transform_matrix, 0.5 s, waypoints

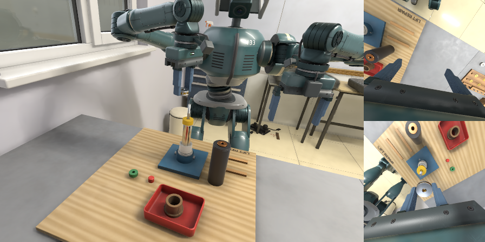R 465 -184 267, -1 0 -100, 82 -57 -1, 38. L 510 132 230, 0 0 -100, 0 100 0, 110. Base. Camera 1045 -143 456, -89 -6 -45, -10 99 7
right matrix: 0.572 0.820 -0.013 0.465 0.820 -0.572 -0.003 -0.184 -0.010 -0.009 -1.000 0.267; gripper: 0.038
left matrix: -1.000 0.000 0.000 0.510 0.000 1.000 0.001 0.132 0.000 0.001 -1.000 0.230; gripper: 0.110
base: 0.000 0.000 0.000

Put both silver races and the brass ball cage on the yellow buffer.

right matrix: 0.575 0.818 -0.008 0.477 0.818 -0.575 -0.001 -0.160 -0.005 -0.006 -1.000 0.247; gripper: 0.028
left matrix: -1.000 0.000 0.003 0.510 0.000 1.000 0.003 0.132 -0.003 0.003 -1.000 0.230
